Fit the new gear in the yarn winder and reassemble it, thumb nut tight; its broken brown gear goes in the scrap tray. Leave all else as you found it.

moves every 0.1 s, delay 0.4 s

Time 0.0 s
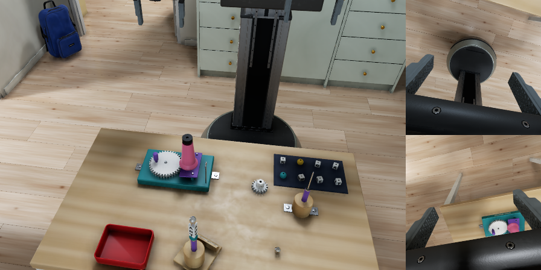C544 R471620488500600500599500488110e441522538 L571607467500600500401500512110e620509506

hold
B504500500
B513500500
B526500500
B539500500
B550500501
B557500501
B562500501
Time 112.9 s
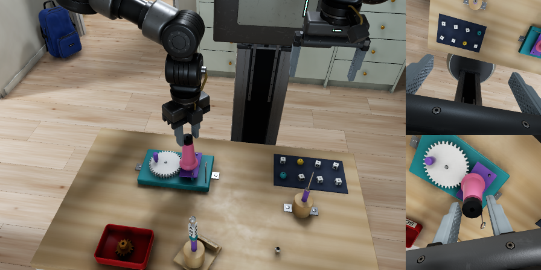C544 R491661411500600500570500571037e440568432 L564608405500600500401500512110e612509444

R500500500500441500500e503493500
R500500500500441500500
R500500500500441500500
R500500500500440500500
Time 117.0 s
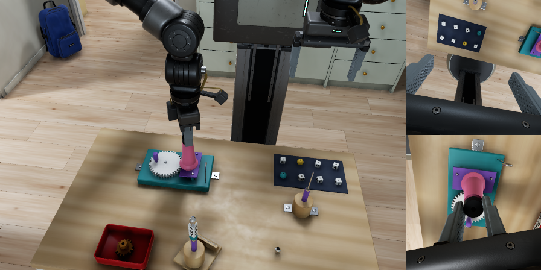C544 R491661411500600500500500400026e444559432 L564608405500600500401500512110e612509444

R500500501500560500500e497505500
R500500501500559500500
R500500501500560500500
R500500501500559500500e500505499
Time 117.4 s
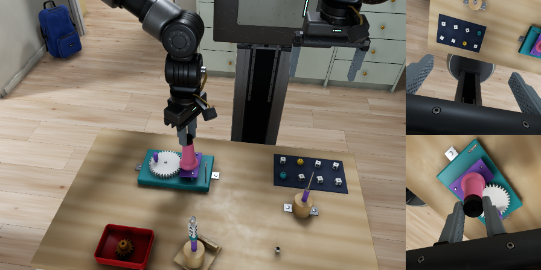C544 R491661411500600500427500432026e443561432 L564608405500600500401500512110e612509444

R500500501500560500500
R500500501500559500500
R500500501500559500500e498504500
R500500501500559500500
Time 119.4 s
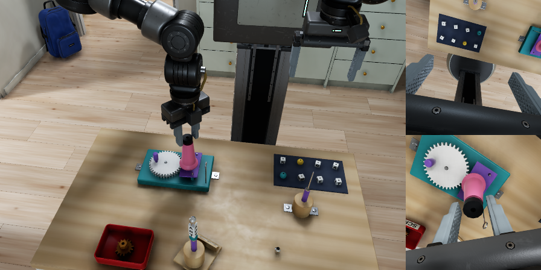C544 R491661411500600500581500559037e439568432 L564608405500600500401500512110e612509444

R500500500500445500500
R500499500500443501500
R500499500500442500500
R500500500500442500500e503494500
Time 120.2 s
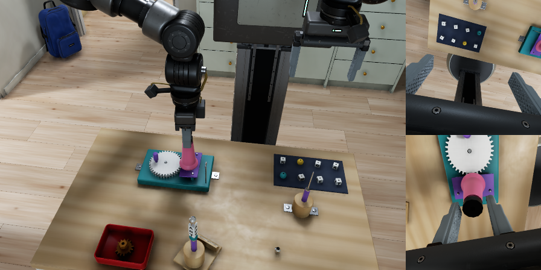C544 R491661411500600500481500598037e441566432 L564608405500600500401500512110e612509444

R500499500500442500500
R500499500500442500500
R500500500500442500500
R500500500500442500500e503494500
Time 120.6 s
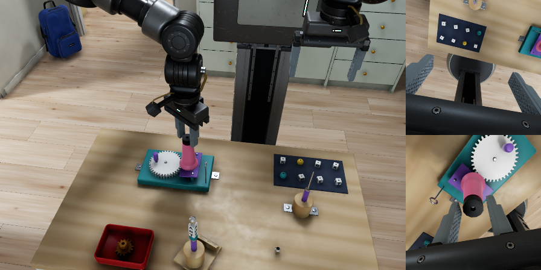C544 R491661411500600500416500554037e442564432 L564608405500600500401500512110e612509444

R500500500500442500500
R500500501500442500500
R500500501500442500500e502494501
R500500500500442500500
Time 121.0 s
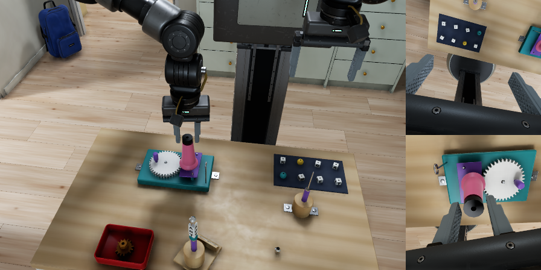C544 R491661411500600500403500476037e443562432 L564608405500600500401500512110e612509444

R500499500500442500500
R500499500500442500500
R500500500500443500500e504494500
R500501500500446500500
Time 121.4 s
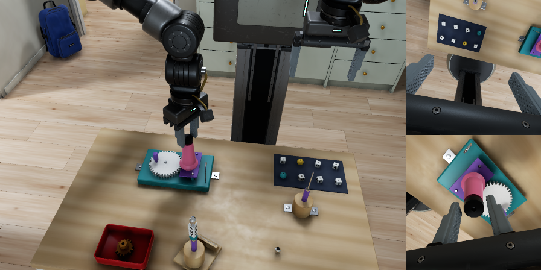C544 R491661411500600500451500413037e444559432 L564608405500600500401500512110e612509444

R500500500500453500500
R500500500500471500500
hold
hold
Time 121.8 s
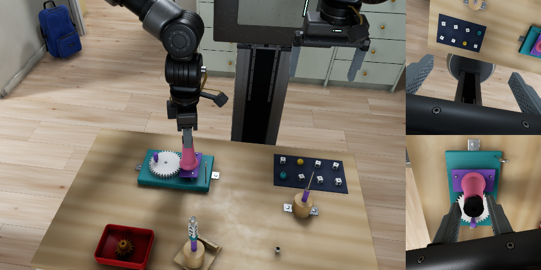C544 R491661411500600500528500404037e445557432 L564607405500600500401500512110e612509444

R501499500500500500500
hold
R500499500500500500481
R500500501
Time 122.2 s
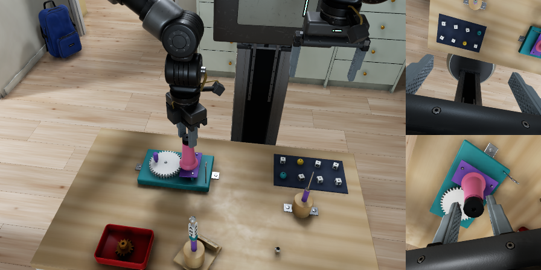C544 R491661411500600500559500419037e445557432 L564608405500600500401500512110e612509444

hold
hold
R500500500500512500500
R500500500500533500500
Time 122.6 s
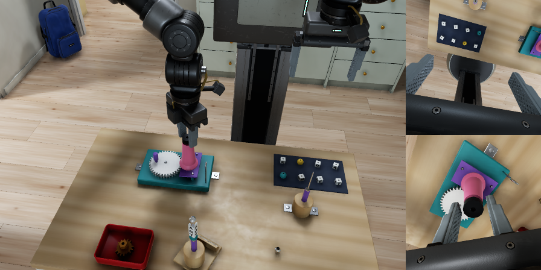C544 R491661411500600500559500419029e445557432 L564608405500600500401500512110e612509444

R500500500500550500490e499503500
R500500501500556500500
R500500501500556500500
R500500501500556500500e496504500
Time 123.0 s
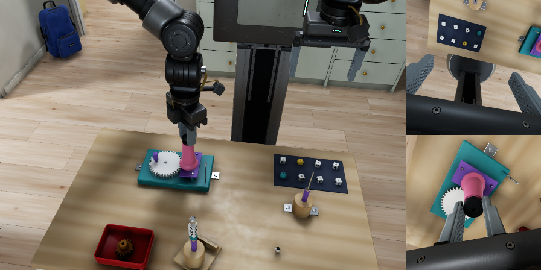C544 R491661411500600500550500413026e445558432 L564608405500600500401500512110e612509444

R500500501500557500500
R500500501500557500500
R500500501500556500500e497505500
R500500501500557500500
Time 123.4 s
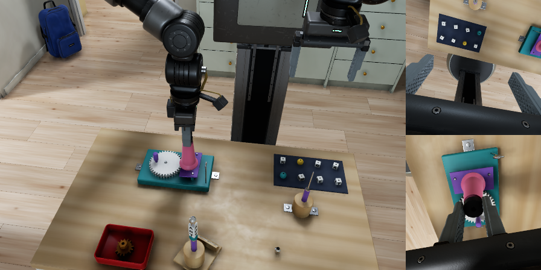C544 R491661411500600500476500403026e444559432 L564608405500600500401500512110e612509444

R500500501500557500500
R500500501500557500500e497504500
R500500501500557500500
R500500501500557500500
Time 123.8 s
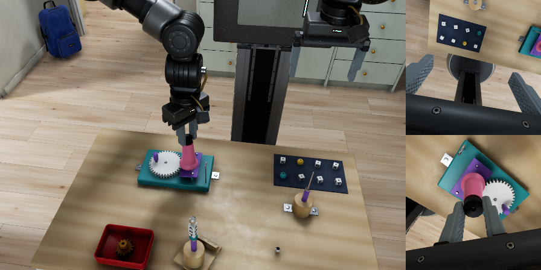C544 R491661411500600500414500449026e443561432 L564608405500600500401500512110e612509444

R501500501500556500500e498504500
R501500501500557500500
R501500501500557500500
R501500501500557500500e497504500
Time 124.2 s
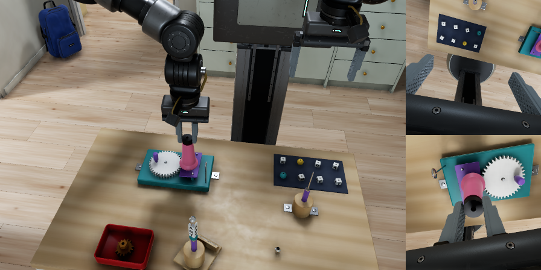C544 R491661411500600500403500525026e442564432 L564608405500600500401500512110e612509444

R501500501500548500500
R501500501500535500500
R501500501500525500500
R501500501500521500500
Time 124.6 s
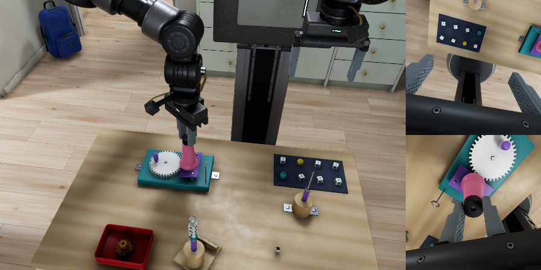C544 R491661411500600500450500587026e441565432 L564608405500600500401500512110e612509444

R501500501500520500500
R501500501500519500500
R501500501500520500500
R501500501500520500500e503499499
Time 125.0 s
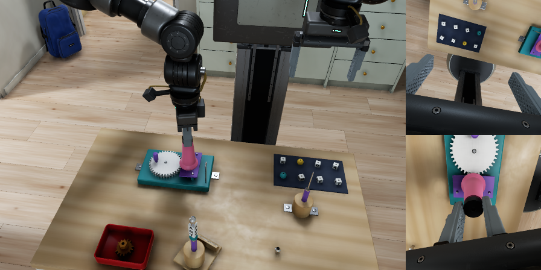C544 R491661411500600500496500600026e440566432 L564608405500600500401500512110e612509444

R501500501500520500500
R501500501500520500500
R501500501500517500500
R501500501500512500500
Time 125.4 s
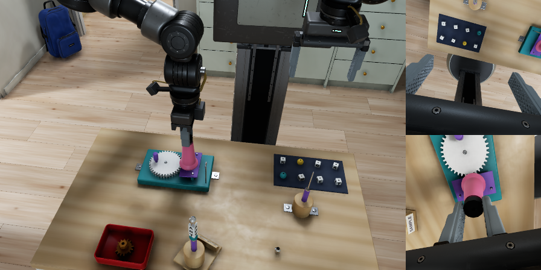C544 R491661411500600500524500597026e440567432 L564608405500600500401500512110e612509444

R500500501500500500500
hold
hold
hold
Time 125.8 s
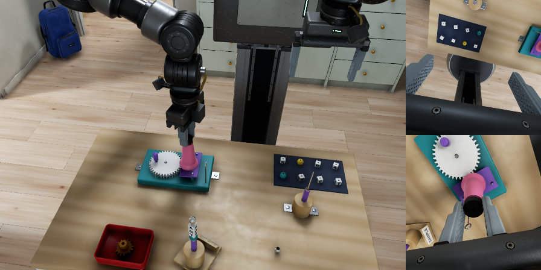C544 R491661411500600500546500589026e440567432 L564608405500600500401500512110e612509444

hold
R500500501500499500511
hold
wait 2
R500499500
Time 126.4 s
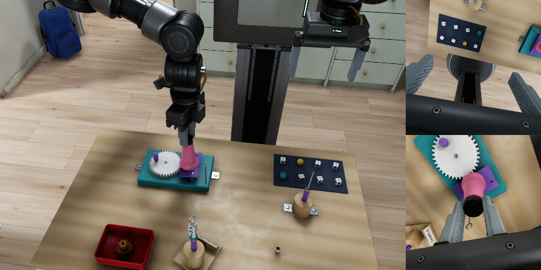C544 R491661411500600500545500589026e440567432 L564608405500600500401500512110e612509444

R500490500
R500478500500499500533
R500463500
R500454500501500500500e504460514
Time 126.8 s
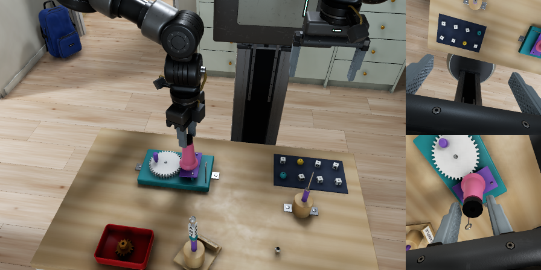C544 R491661411500600500545500589037e440567432 L564608405500600500401500512110e612509444

R500456500e506457515
R501465500
R501480500
hold
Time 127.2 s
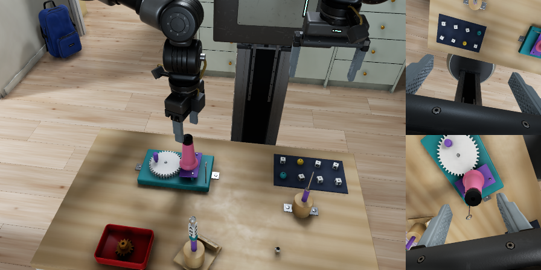C544 R491648411500600500544500590070e439558436 L564608405500600500401500512110e612509444

R499499499
hold
hold
hold
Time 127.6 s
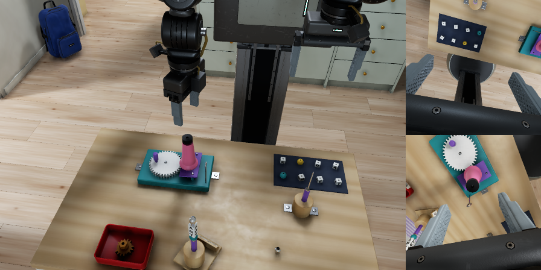C544 R491639411500600500544499590070e441549439 L564608405500600500401500512110e612509444

hold
hold
hold
hold
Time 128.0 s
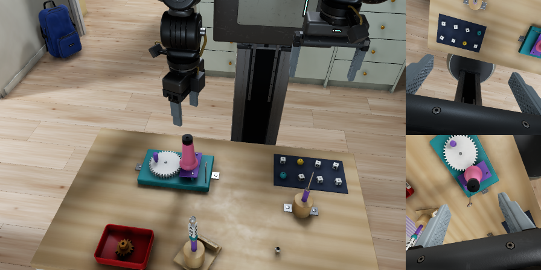C544 R491639411500600501544499590070e441549439 L564608405500600500401500512110e612509444

hold
hold
hold
hold
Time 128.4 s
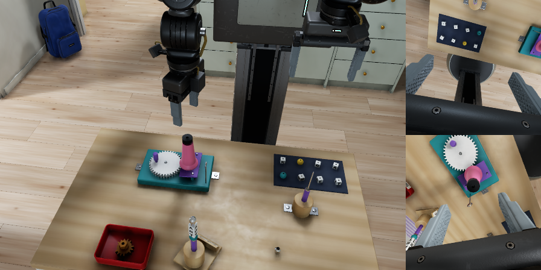C544 R491639411500600501544499590070e441549439 L564608405500600500401500512110e612509444

hold
hold
hold
hold
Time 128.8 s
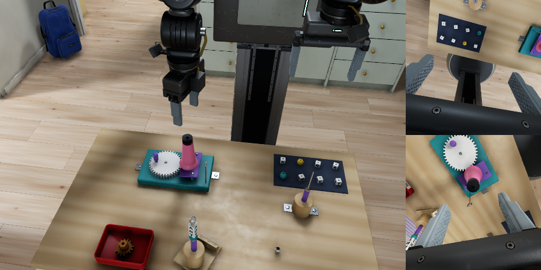C544 R491639411500600501544499590070e441549439 L564608405500600500401500512110e612509444

done
